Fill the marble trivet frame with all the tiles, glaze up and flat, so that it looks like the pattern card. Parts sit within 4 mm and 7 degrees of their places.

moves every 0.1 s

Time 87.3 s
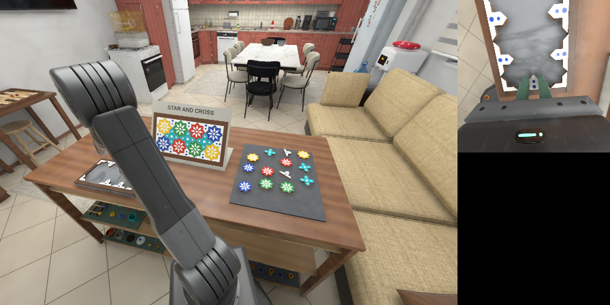C540 R397649391483599503522501598018e444526333

hold
hold
R501499499500500500510
R501499499500500500508
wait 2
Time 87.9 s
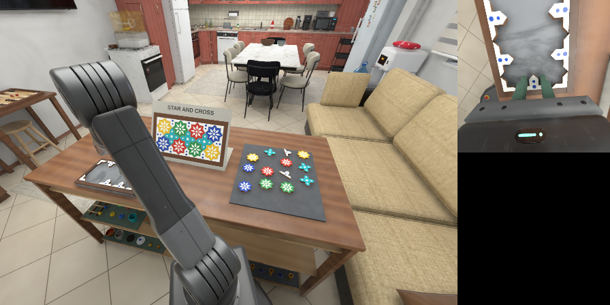C540 R397649391483599503522501598026e444526333

hold
hold
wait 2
R501490500
R502481500500500500508
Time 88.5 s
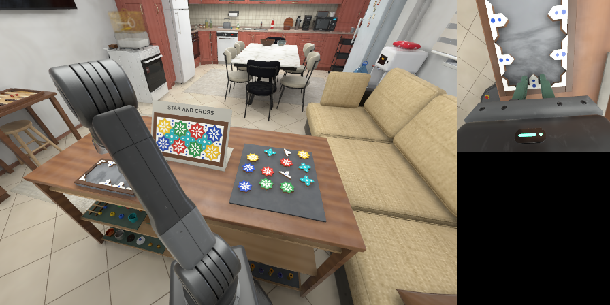C540 R397646391483599503522501598026e444526332

R509474499
R518472498500499500500
R528473498500498499500
R536477498
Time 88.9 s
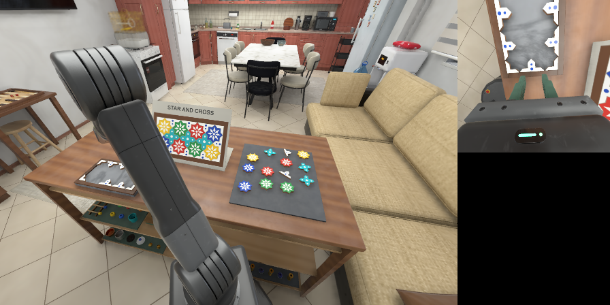C540 R406635390484599503520500598034e453520328

R543481498500499499500
R548485498500498499500
R549487498500498499500
R550488498500498498500
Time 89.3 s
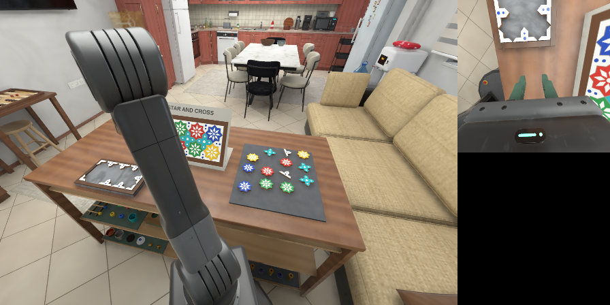C540 R427628390485599503518500598034e465513323

R550489499
R550489500500499498500
R550490501500498498500
R551491501
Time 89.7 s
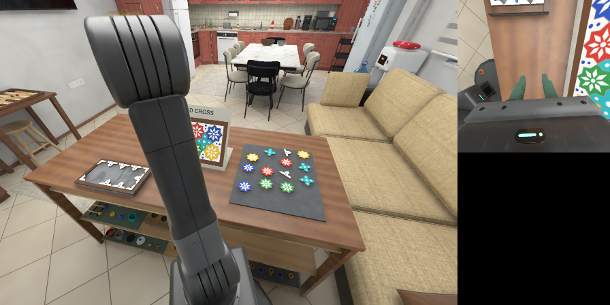C540 R449624390487599502515500599034e475510318

R551492502500499498500
R550493503500498498500
R550494504
R551495505500499498500
